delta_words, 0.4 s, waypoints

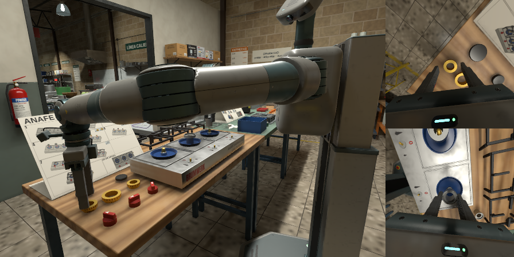R 86 215 1135, 0 100 0, -61 0 80, 45. L -327 332 558, 0 100 0, -28 0 96, 70. Base. Camera 375, -1 23 97, 100 3 0

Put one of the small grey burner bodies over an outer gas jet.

R right 1 down 39 away 1 tipaway 0 close 9 L right 0 tipaway 0 open 1 B500500500
